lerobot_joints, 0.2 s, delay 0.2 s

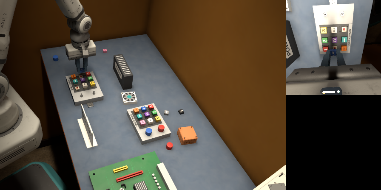R joints -11 24 130 0 26 118, 445 73 78, 0 0 -100, -96 30 0, 17. Torso joints 495. Camera -57 -707 880, 54 45 -71, 73 -68 12
{"j1.pos": -10.7, "j2.pos": 23.6, "j3.pos": 130.1, "j4.pos": -0.1, "j5.pos": 26.5, "j6.pos": 118.0, "grip.pos": 16, "t1.pos": 494.8}

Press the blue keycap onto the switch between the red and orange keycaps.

{"j1.pos": -10.9, "j2.pos": 25.2, "j3.pos": 131.1, "j4.pos": -0.1, "j5.pos": 23.9, "j6.pos": 120.6, "grip.pos": 0, "t1.pos": 494.8}
